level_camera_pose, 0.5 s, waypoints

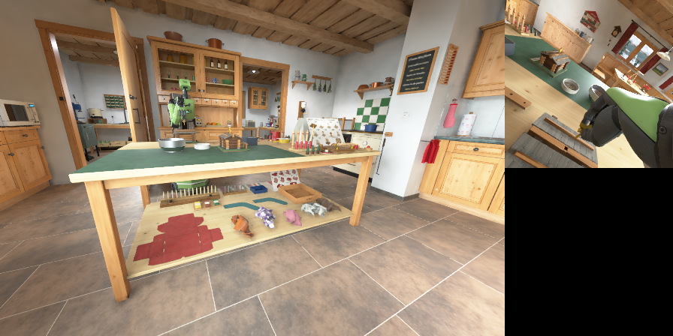R -651 5 1669, 6 99 -13, 38 -15 -91, 3, tips 15 37 124, 24 55 125, 6 55 125, -11 43 56. Base. Camera 988, 1 27 96, 100 -2 0
R337501667506599487538485409003t500500500i500500500m500500500r500500500 B500500500

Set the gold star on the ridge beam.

R338508668501600496538496408000t501513495i498492497m500494497
